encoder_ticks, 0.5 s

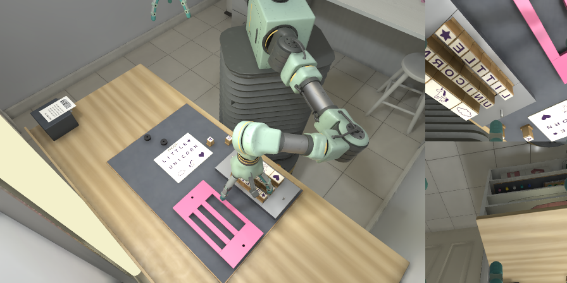R joints 111 36 -78 107 -117 136 115, 423 -158 236, 0 0 -100, 0 100 0, 142, tips 0 -82 147, 71 41 147, -71 41 147. L joints 102 105 -85 109 -137 136 -16, 245 586 94, 0 -2 -100, 86 51 -1, 142, tips 0 82 147, 71 -41 146, -71 -41 146. Torso joints 258. Base. Camera 383 967 882, -6 -57 -82, -99 13 -1
3309,2457,1156,3261,712,3600,3353,142,0,-82,147,71,41,147,-71,41,147,3209,3242,1079,3286,485,3591,1871,142,0,82,147,71,-41,146,-71,-41,146,258,0,0,2048

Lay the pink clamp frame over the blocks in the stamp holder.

3309,2457,1156,3262,712,3600,3354,142,0,-82,147,71,41,147,-71,41,147,3237,3158,1032,3050,439,3562,2394,142,0,82,146,71,-41,146,-71,-41,146,259,0,0,2048
